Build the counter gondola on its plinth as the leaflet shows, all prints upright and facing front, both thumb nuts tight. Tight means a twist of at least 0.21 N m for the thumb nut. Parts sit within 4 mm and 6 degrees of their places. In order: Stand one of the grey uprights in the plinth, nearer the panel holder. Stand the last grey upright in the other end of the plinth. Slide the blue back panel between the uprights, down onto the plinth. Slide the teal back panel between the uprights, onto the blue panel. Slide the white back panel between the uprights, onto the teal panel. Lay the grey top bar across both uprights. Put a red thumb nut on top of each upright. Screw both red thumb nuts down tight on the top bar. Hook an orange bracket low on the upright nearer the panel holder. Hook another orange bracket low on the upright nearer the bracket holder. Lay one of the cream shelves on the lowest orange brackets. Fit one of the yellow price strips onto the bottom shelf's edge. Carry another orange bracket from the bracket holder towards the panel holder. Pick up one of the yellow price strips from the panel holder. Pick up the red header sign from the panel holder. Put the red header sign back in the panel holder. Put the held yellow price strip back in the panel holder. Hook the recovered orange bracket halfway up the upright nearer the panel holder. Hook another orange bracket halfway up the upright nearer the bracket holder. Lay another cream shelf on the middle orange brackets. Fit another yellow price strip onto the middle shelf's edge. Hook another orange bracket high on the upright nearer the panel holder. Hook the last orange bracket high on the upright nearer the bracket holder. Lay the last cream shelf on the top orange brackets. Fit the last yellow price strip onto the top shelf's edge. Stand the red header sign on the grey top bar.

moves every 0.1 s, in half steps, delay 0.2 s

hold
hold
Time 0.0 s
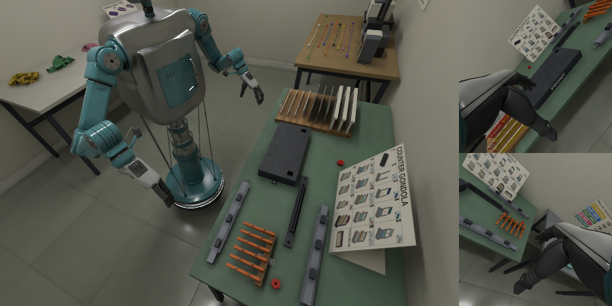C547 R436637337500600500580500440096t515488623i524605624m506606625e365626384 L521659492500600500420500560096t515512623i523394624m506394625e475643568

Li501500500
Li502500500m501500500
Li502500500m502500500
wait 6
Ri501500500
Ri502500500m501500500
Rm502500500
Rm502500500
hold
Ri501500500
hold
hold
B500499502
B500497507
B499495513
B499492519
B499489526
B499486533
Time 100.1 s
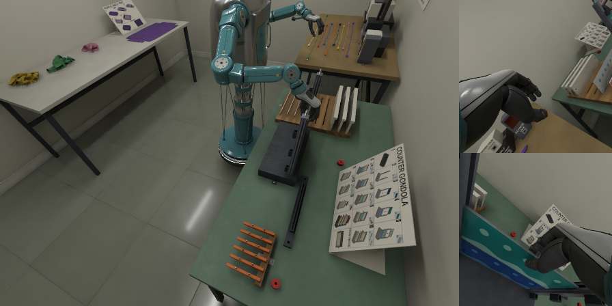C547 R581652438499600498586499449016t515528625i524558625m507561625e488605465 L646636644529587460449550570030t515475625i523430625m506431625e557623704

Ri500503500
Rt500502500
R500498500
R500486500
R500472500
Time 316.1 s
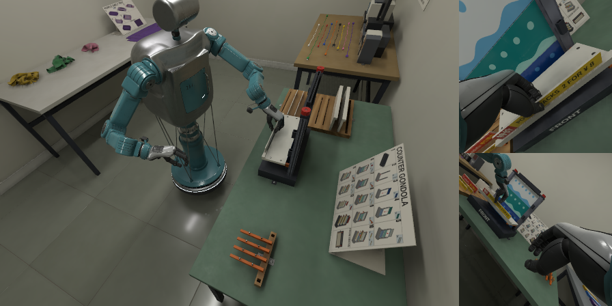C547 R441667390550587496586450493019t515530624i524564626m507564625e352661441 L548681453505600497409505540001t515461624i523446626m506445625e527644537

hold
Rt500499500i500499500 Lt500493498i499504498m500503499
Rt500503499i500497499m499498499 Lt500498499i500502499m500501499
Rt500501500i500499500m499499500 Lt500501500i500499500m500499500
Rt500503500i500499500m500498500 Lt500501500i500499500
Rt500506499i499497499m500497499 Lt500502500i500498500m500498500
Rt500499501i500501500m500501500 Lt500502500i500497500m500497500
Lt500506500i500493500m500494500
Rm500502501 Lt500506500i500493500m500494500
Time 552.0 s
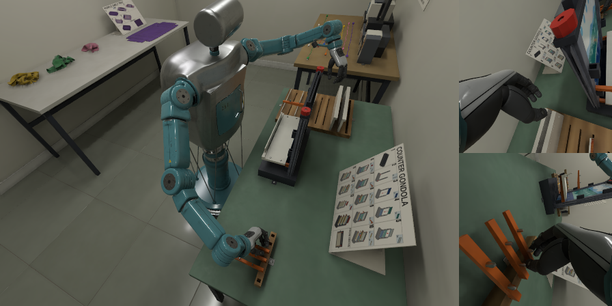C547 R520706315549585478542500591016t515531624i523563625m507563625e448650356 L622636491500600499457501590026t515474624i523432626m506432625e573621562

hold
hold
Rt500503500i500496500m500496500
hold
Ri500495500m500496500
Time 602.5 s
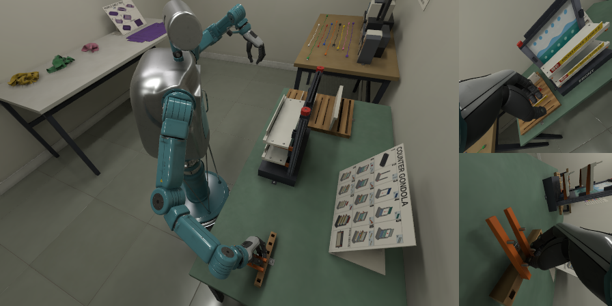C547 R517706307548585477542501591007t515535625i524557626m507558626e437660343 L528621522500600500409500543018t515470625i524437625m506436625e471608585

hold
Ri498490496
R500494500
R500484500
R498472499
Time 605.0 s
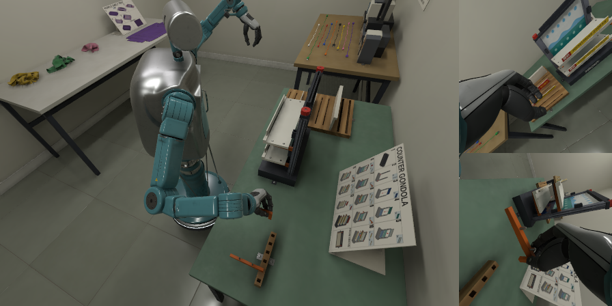C547 R525671341546587482541497591005t515538624i523557625m506557625e434657342 L525609552500600500410500543018t515470625i524437625m506436625e455605591

R528450596504498501500 L499490519
R529452597506498502500 L501496509
R529454597
R531454598504500500500
R531454599504498500500
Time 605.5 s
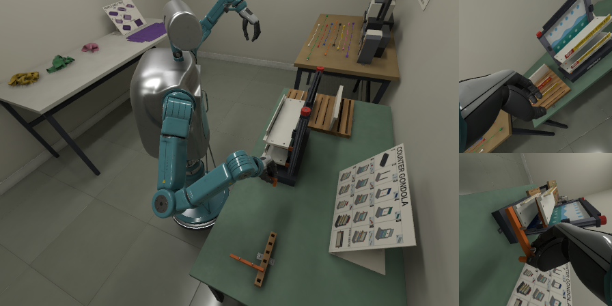C547 R533657370545588485540495591005t515538624i523557625m506557625e445652336 L525606557500600500410500543018t515470625i524437625m506436625e455605591

R532456600504498500500
R533458598504498500500
R530462591504498500500e592446490
R529466582504500500500e597488520
R530468584504500500500e607522550
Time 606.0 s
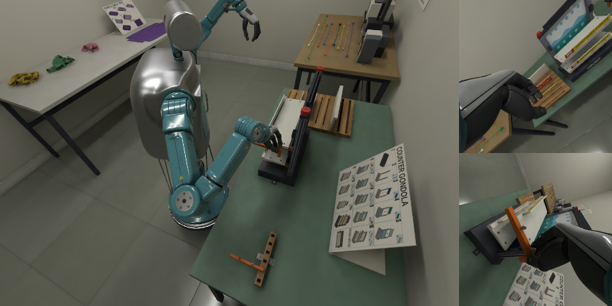C547 R540646396544589488540493591005t515538624i523557625m506557625e468637329 L525606557500600500409500543018t515470625i524437625m506436625e455605591

R535464595504498500500e619528569
R536462602504498500500e620518584
R536464602503498497500e611508591
R536466602503498497500
R536466602
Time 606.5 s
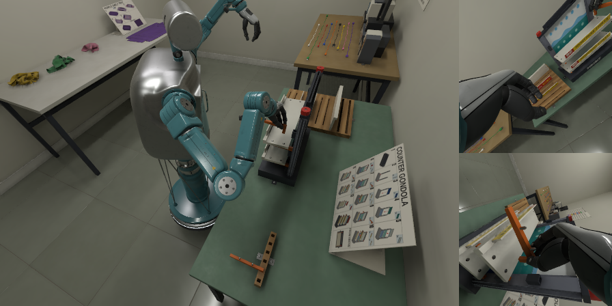C547 R549637422545589491539490591005t515538624i523557625m506558625e498641349 L525606557500600500409500543018t515470625i524437625m506436625e455605591

R539468600503500497500
R539470600503500497500
R541472599505500498500
R543474600504500495500t502517494i498490497m500491496
R546478599505500493500
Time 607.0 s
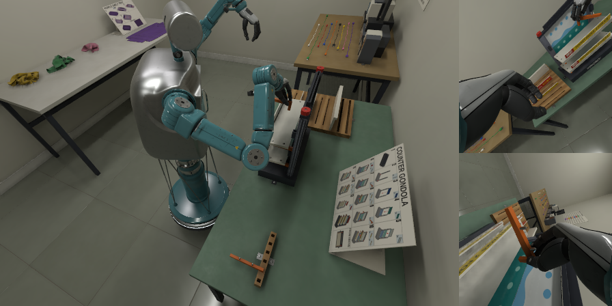C547 R558630446546589493539487591005t515538624i523557625m506558625e517636374 L525606557500600500409500543018t515470625i524437625m506436625e455605591

R548480598505500493500
R552484595505502491500
R556488590506502489500
R557496575507502488500
R556504556508504486500
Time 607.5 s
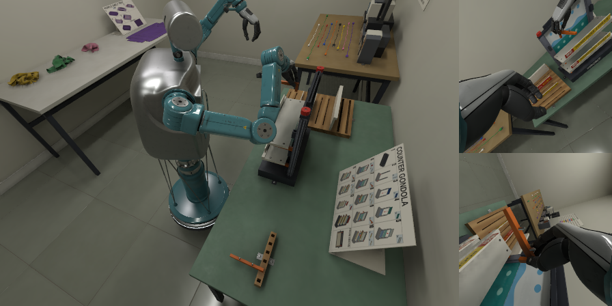C547 R570625473551586495539482590005t515537624i523557626m507557625e523629397 L525606557500600500409500543018t515470625i524437625m506436625e455605591

R551512528510504485500
R547516501511502487500
R541516483512500492500
R529512481510498495500
R515506489506498496500
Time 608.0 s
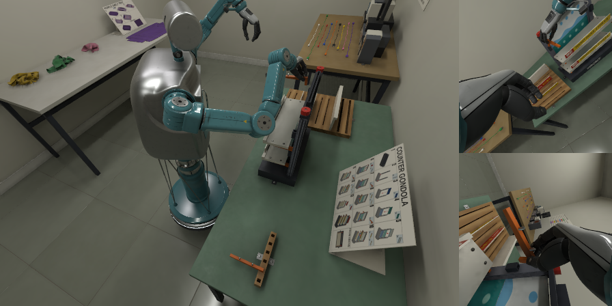C547 R583627480560580500539471587005t515537624i523557626m507557625e522631401 L525606557500600500410500543018t515470625i524437625m506436625e455605591

R506504496
hold
hold
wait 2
R505502498504500501500
R508504495505500504500
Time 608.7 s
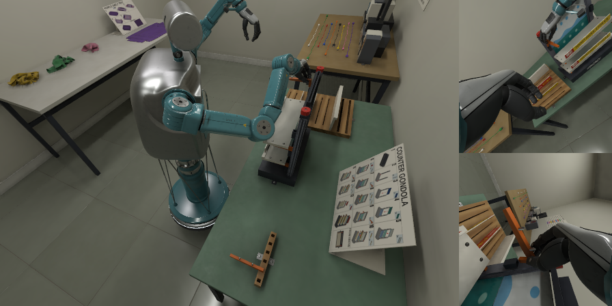C547 R585628478561579503538468587005t515537624i523557626m507557625e521632399 L525606557500600500409500543018t515470625i524437625m506436625e455605591

R512504492505500504500
R511504494505500504500
R506506496
R501508498502500501500
R499506497
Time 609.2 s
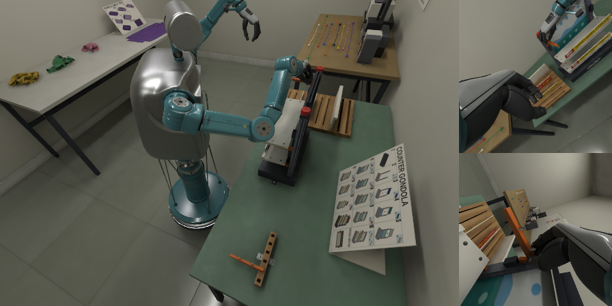C547 R588629477558581506539466586005t515537624i523557626m507557625e521633398 L525606557500600500409500543018t515470625i524437625m506436625e455605591

R500504496
R500502496497500501500
R499502497492502503500
R505500504485502511500
R509498510476502517500
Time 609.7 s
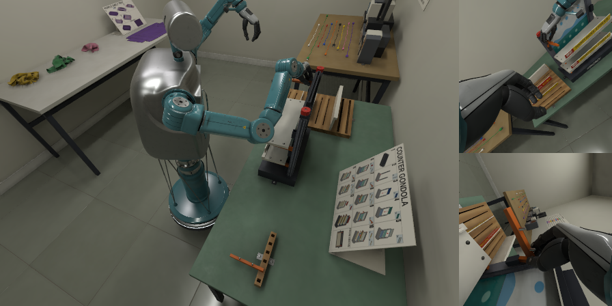C547 R587630476558581505539467586005t515537624i523557626m507557625e521633398 L525606557500600500409500543018t515470625i524437625m506436625e455605591

R511498515472500522500
R510498514471500521500
R508500514475500516500e503438544
R504502512482500513500e501446530
R502504505e500470511
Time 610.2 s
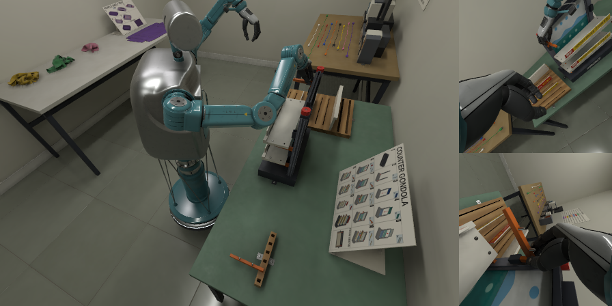C547 R589630479544588484543496590005t515537624i523557626m507557625e524617410 L525606557500600500409500543018t515470625i524437625m506436625e455605591

R502508501501500503500e502492494
hold
hold
R500500500502500501500
hold
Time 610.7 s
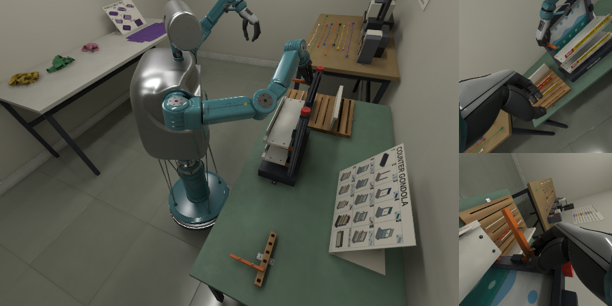C547 R589631480541589481543499590005t515537624i523557626m507557625e524614411 L525606557500600500410500543018t515470625i524437625m506436625e455605591

hold
R502506501
R502512501
R501518498502500501500
R501520498
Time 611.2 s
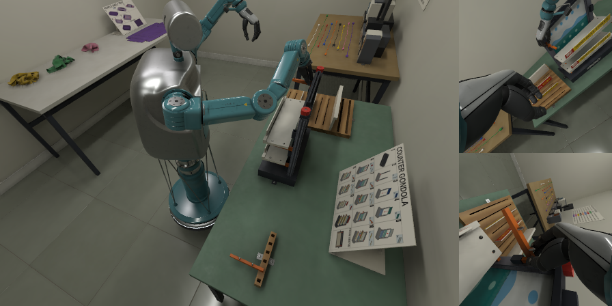C547 R589633480540590482543499590005t515537624i523557626m507557625e524615411 L525606557500600500410500543018t515470625i524437625m506436625e455605591

R501518498502500501500
R500514500
hold
hold
hold
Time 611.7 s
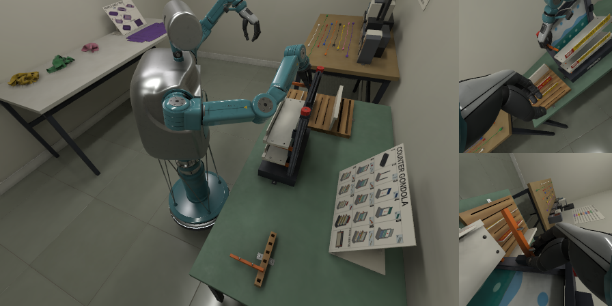C547 R589636480540590483543498590005t515537624i523557626m507557625e524617410 L525606557500600500410500543018t515470625i524437625m506436625e455605591

Rt501509497i500495498m499496498 L500500500
Rt501500500i500499500m500499500
Rt500499500i500501500m500501500
Rt500499500i499502500m500502500
Rt500498500i499502500m500502500
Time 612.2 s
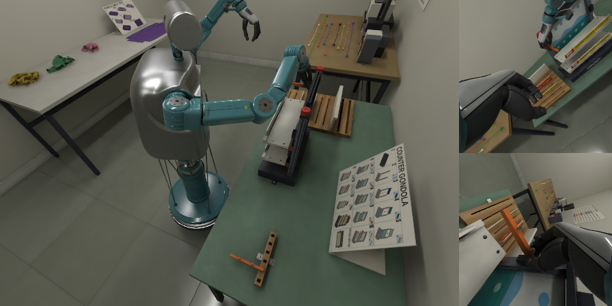C547 R589636480540590483543498590007t515535625i524558626m507558625e524617410 L525606557500600500409500543018t515470625i524437625m506436625e455605591

Rt500498500i500503500m500503500
Rt500495500i500505500m500505500
hold
Ri501503500
hold
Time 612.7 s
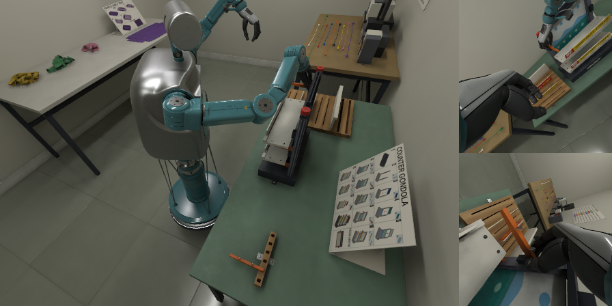C547 R589636480540590483543498590017t515531625i523563626m507563625e524617410 L525606557500600500409500543018t515470625i524437625m506436625e455605591

R497494501 L500498496
R492482503 L500492489
R485468505 L502480477
R478456502500496500500 L503468463
R467454492500488500500 L503458452
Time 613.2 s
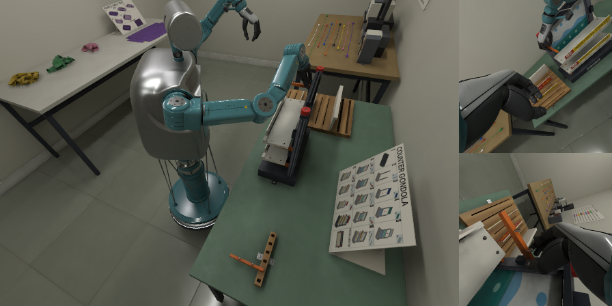C547 R587632480540590483543498590019t515530625i524564626m507564625e524616410 L525603553500600500410500543018t515470625i524437625m506436625e457604590

R458462475500480500500 L503454448e553476479
R449472459501470498500 L504458450e546474479
R441480441501464498500 L503466458
R434492426499462497500 L503476471
R431504416498462499500 L501484481
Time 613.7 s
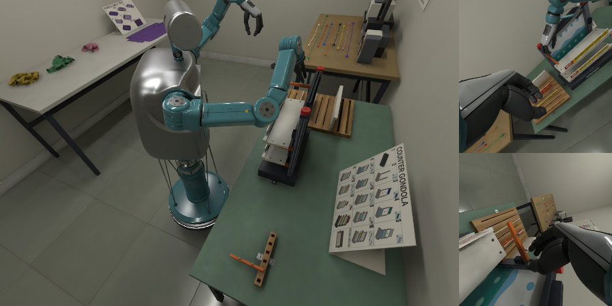C547 R576624472544589492523497597019t515530625i524564626m507564625e525617397 L526594542500600500409500543018t515470625i524437625m506436625e470599585

R432514410500464500500 L500492489
R435520407500464500500
R438524406498466499500
R438526406498466499500
R439526408500466500500
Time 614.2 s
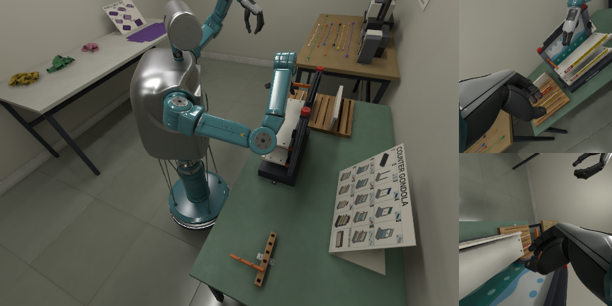C547 R557627446547588508487497599019t515530625i524564626m507564625e518628372 L526591539500600500409500543018t515470625i524437625m506436625e473598584

R440522411500468500500
R446518422498472499500
R456514436498476499500
R468510454499482502500
R480508469499488502500
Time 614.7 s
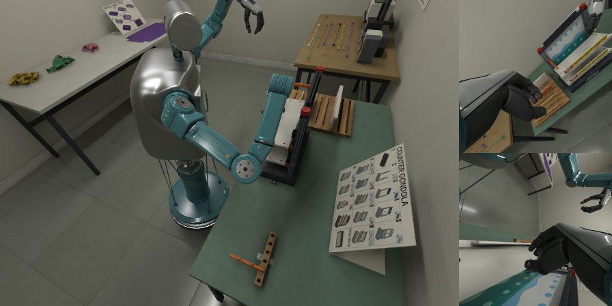C547 R543632426545587520462498593019t515530625i524564626m507564625e504633351 L526591539500600500410500543018t515470625i524437625m506436625e473598584

R489504483499494502500
R496502494
hold
R502500501500500500500
hold
R500500500 B501501497
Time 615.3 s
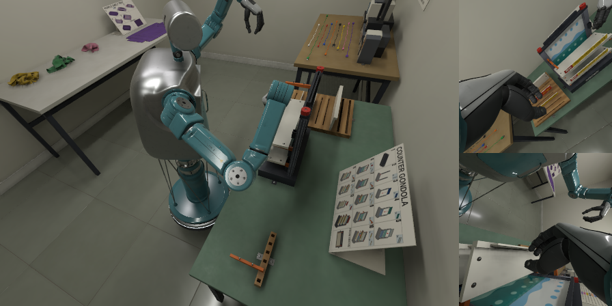C547 R541633423543587522458498591019t515530625i524564626m507564625e501634348 L526591539500600500409500543018t515470625i524437625m506436625e473598584

B503501489
L502500501 B506502477
B510503464
B513503453
B516504445
